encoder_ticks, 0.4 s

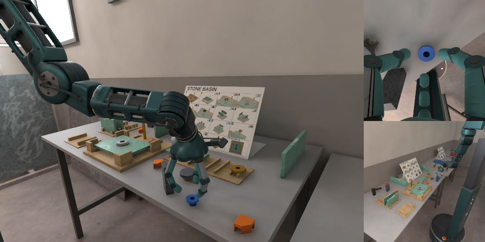R joints 37 21 61 40 -74 97, 461 -202 55, 0 1 -100, -79 -61 0, 52, tips 0 -35 153, 30 17 152, -30 17 152. Torso joints 831. Base. Camera 224 -661 383, 42 87 -26, 89 -45 -7
2470,2286,2737,2508,1207,3148,52,0,-35,153,30,17,152,-30,17,152,831,0,0,2048

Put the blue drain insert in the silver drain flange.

2469,2290,2708,2513,1235,3128,52,0,-35,152,29,17,152,-30,17,152,831,0,0,2048
